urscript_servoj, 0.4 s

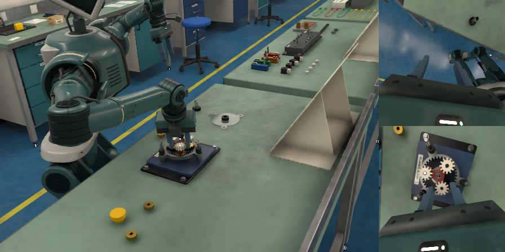R joints 115 76 -118 130 -78 68 -37, 339 -235 79, 3 31 -95, 100 -5 1, 39. L joints 140 97 -108 141 -73 103 27, 272 326 186, 19 -8 -98, -36 -93 1, 61. Torso joints 355. Base. Camera 427 -1245 669, -5 88 -46, 100 2 -6
servoj([2.0130, 1.3240, -2.0652, 2.2771, -1.3540, 1.1893, -0.6396]) # right
rq_move(164) # right
servoj([2.4508, 1.6892, -1.8899, 2.4625, -1.2743, 1.7986, 0.4777]) # left
rq_move(113) # left
set_torso([0.355])
set_base([0.000, 0.000, 0.0000])

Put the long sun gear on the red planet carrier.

servoj([2.0616, 1.3274, -2.0067, 2.2736, -1.2814, 1.2644, -0.6315]) # right
set_base([0.000, 0.000, -0.0005])
